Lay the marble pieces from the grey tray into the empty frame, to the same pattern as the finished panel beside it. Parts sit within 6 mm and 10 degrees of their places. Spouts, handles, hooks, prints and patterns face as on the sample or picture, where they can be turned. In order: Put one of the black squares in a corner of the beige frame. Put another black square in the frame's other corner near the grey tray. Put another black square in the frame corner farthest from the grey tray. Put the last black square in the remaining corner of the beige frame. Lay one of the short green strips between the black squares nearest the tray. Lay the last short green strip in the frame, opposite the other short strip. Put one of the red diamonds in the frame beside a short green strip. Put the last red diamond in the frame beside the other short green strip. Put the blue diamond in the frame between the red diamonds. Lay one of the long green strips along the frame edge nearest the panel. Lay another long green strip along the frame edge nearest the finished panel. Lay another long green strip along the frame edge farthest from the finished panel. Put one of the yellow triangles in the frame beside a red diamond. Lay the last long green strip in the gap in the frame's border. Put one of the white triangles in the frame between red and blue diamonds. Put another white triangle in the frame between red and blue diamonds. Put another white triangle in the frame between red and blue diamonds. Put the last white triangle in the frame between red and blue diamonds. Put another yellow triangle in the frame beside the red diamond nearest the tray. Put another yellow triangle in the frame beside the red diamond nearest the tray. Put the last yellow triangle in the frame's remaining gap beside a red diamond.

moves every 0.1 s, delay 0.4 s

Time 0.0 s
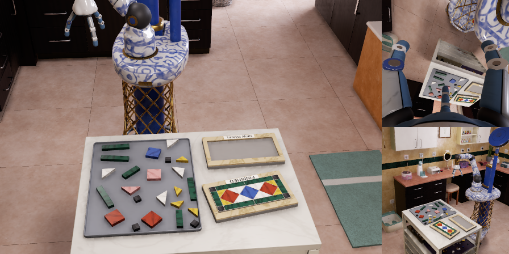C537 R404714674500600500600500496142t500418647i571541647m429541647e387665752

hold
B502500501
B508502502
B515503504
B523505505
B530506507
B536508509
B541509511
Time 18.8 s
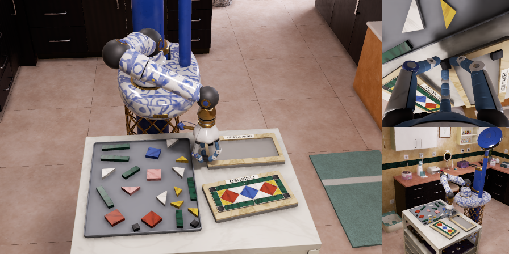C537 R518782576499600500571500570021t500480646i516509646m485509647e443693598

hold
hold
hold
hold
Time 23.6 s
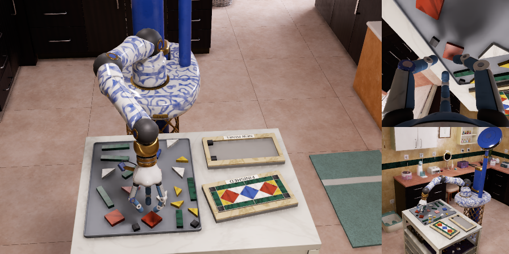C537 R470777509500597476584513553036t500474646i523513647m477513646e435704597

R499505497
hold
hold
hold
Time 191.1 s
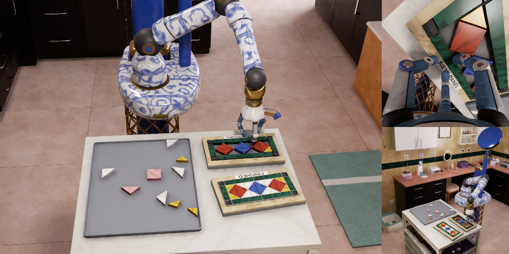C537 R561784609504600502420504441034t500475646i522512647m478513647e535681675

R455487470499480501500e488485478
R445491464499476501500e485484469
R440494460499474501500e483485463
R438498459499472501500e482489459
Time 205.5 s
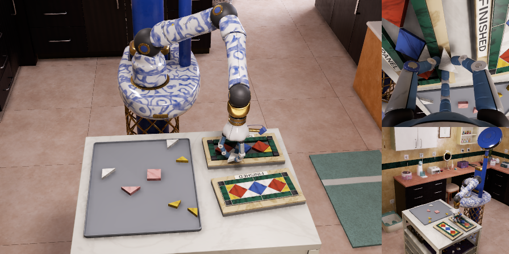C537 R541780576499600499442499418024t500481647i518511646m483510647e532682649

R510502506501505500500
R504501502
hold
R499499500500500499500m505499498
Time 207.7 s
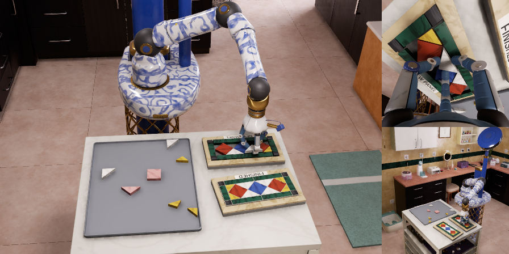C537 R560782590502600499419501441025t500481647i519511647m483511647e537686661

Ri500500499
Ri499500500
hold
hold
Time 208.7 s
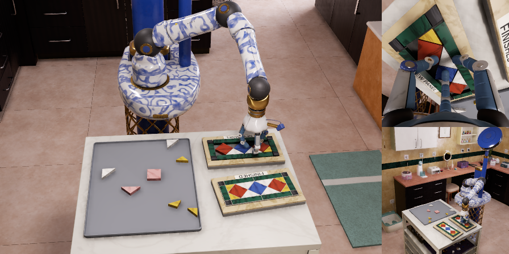C537 R560781590502600499419501441034t500475647i521512647m479513647e537686661

R440490488500490501500e484478488
R434492486500489501500e481478484
R432494486500488501500e479480480
R431496486500488501500e478483477
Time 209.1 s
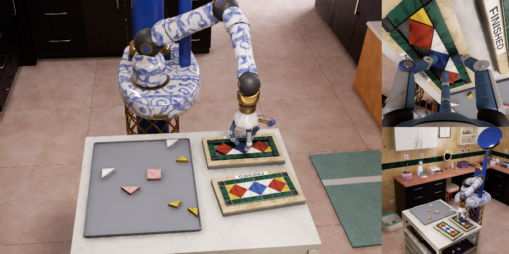C537 R549776588502600499423501436037t500473647i523513647m477514647e534680661

R431498486500488501500e477486474
R431499486500488501500e476488472
R432500486500489501500e475491470
R432501486500489501500e474494468
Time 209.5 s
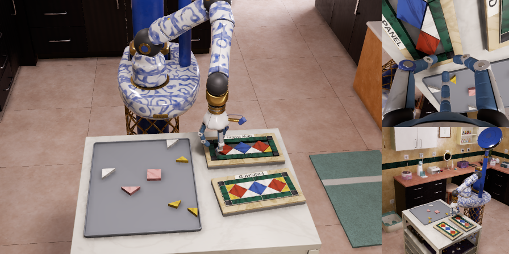C537 R521773582502600499435501424037t500473647i523513647m477514647e526671654

R432503487500488501500e472497467
R431504486500488501500e470500466
R432505486500488501500e468503465
R432506486500488501500e466506465
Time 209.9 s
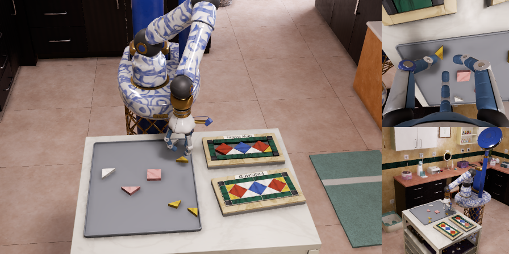C537 R492773576502600499448500414037t500473647i523513647m477514647e515665642

R432509486500488501500e463509465
R433511487500489501500e461512467
R441511488499490501500e464513472
R452512491499492500500e470513477
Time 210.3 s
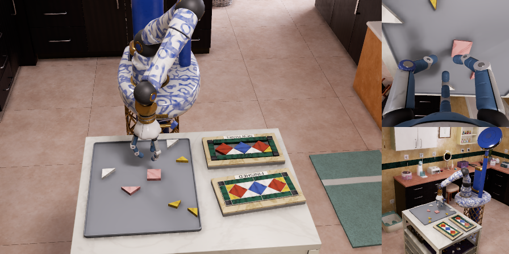C537 R463775571501600500464500407037t500473647i523513647m477514647e502665627

R467512494499494500500
R479511496
R490507498500499501500
R498503500
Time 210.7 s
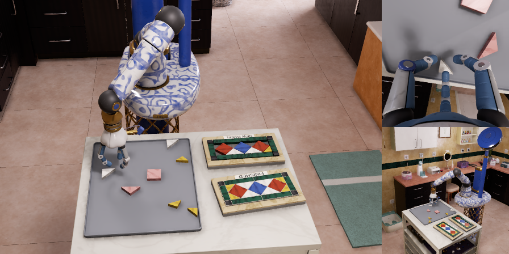C537 R439779566500600500478500403037t500473647i523513647m477514647e486670613

hold
hold
R500500500
hold
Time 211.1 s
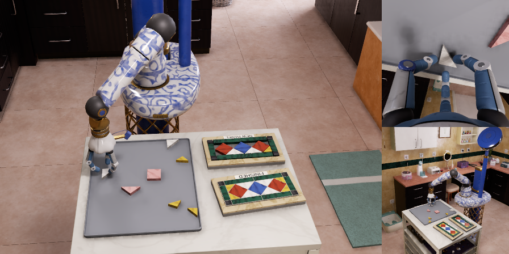C537 R429784564500600500483500401037t500473647i523513647m477514647e479674607

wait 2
R500506500
R500512501
R499512501
R499507500
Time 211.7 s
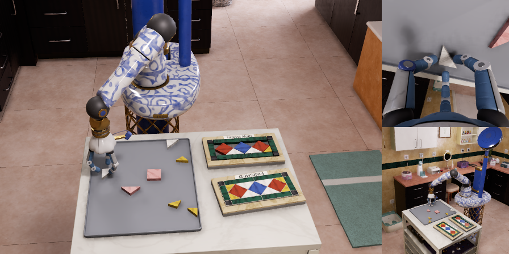C537 R429784564500600500483500401037t500473647i523513647m477514647e479674607

R500503500
hold
hold
Rt500504500i498499500m503497500
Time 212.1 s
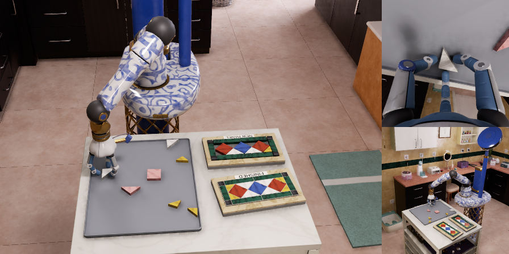C537 R429788564500600500483500401037t500473647i523513647m477514647e478676606

Rt500506500i496498500m505496500
Rt500506500
Rt500506499i496498500m505497499
Ri496497500m505498500
Rt500501500i498499500m501499500
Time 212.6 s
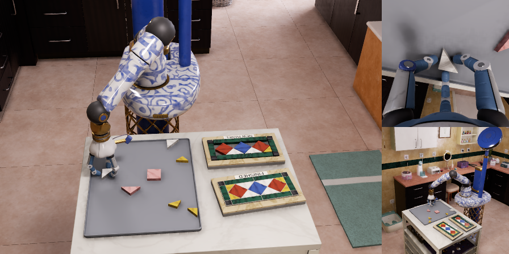C537 R429788564500600500483500401036t500474647i523513647m478514647e478676606

Rt500504499i496497498m505497498
Rt500504498
hold
Ri496498498
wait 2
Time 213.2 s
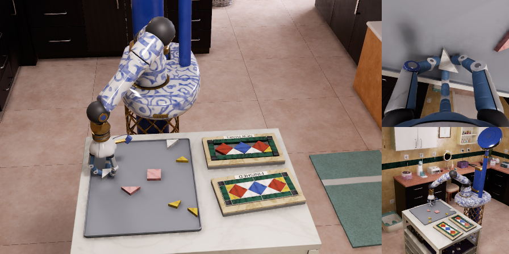C537 R429788564500600500483500401026t500480647i519511647m482510647e478676606

R500496500
R501492500
R503489501500499500500
R507487502500497500500
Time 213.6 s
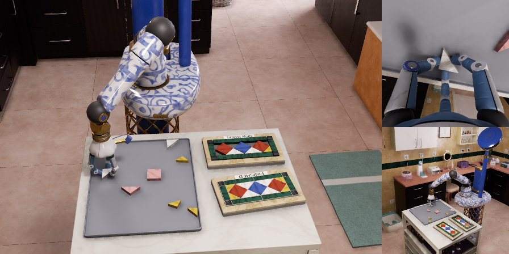C537 R429788564500600500483500401024t500481646i519511646m483510647e478676606

R515486504500491500500
R524487507500485500500
R535491511500479500500e517484520
R544495513500474500500e520483523
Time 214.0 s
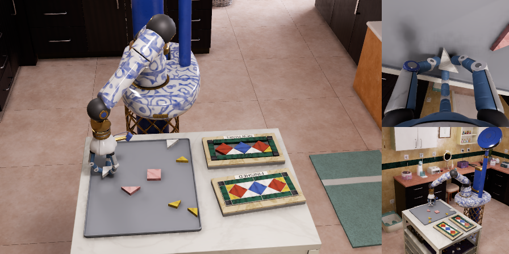C537 R429785564500600500484500401024t500481646i519511646m483510647e479675607

R553497516500469500500e520482525
R559498518500465500500
R561499519501463500500
R562500518501463500500
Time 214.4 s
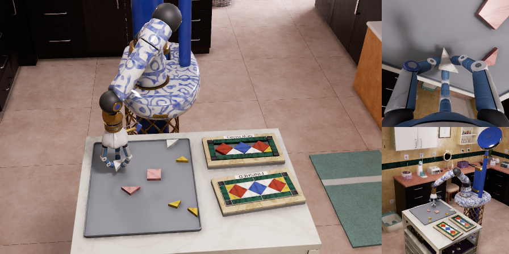C537 R441781568500600499509499400024t500481646i519511646m483510647e484668614

R562500518501463500500
R561500519500463500500e516492524
R561500519500463499500e516495522
R561500519501463499500
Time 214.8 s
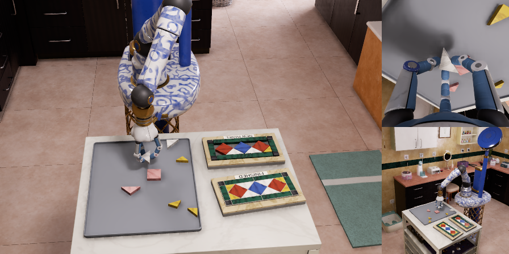C537 R463780574499600499551500414024t500481646i519511646m483510647e491660625

R561499518501463500500
R562500519500463500500
R562500519500463499500
R560500518501464499500e515504512
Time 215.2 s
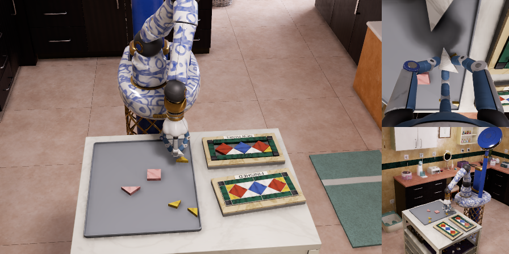C537 R492780583500600499592500460024t500481646i519511646m483510647e498657636

R555501517501467499500e516507510
R549501515500471499500e515507507
R539501512500477499500
R530502509500482499500
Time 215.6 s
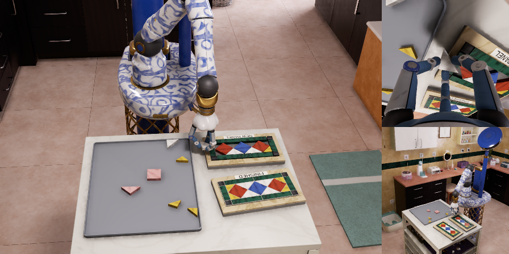C537 R519780591499600499599501514024t500481646i519511646m483510647e504657642

R519502505500488499500
R510502503500494500500
R504501501500498500500
hold
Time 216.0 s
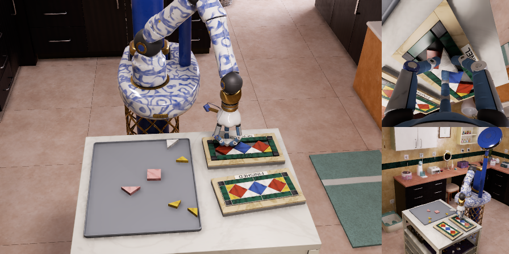C537 R538781597500600500586501551024t500481646i519511646m483510647e511659646

hold
hold
hold
R500501500
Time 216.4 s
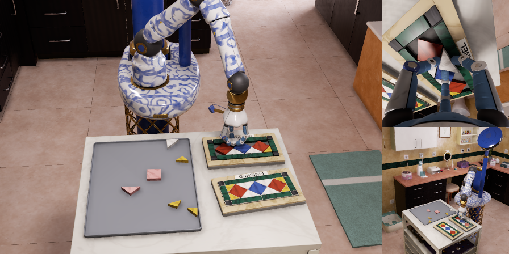C537 R542782598500600499581501558024t500481646i519511646m483510647e512661646

R499502499501501499500
R499502499
hold
R500500500
R500500500
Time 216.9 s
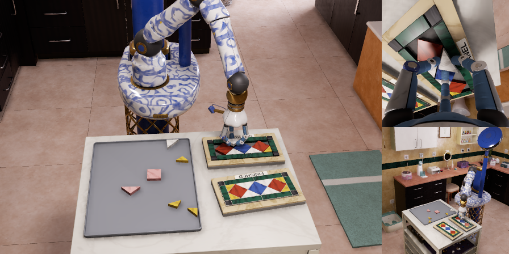C537 R542782598500600500581500558024t500481646i519511646m483510647e512661646

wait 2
Rt500501500i498499499m503499499
Rt500499500i499500500m501500500
Ri501500500m499500500
Rt500498500i501501500m498501500
Rt500498500i502501500m498501500
